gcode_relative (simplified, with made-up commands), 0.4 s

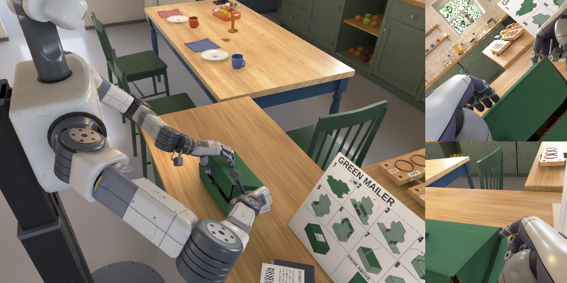R 521 -149 869, -3 71 -71, 100 6 1, 72, tips 15 -13 123, 15 103 125, 6 44 75, -10 40 66, -21 39 59. L 477 -21 903, 38 -10 -92, -89 23 -40, 60, tips 14 -10 124, 21 -85 126, 4 -85 125, -12 -85 122, -27 -87 109. Base. Camera 123 -854 1700, 29 74 -60, 93 -38 -2

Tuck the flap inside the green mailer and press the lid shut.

T1 G91 G1 X0.0 Y0.0 Z0.0 A0.0 B0.0 C0.0 S56.7
T1 M100 (index) 1.3 -0.3 -0.1
T2 G91 G1 X-3.9 Y0.1 Z-4.6 A-0.1 B-1.7 C0.1 S57.5
T2 M100 (thumb) 0.6 0.0 1.0
T2 M100 (index) 0.0 1.3 -0.1
